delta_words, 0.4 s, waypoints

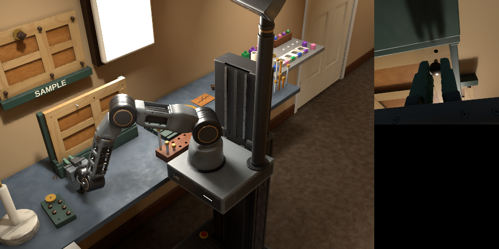R -549 1049 1320, -70 2 72, -72 -2 -70, 14. Base. Camera 1964, -3 56 83, 100 5 0

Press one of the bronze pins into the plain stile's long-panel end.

R left 2 down 1 away 3 tipaway 1 ccw 1 close 14 B500500500
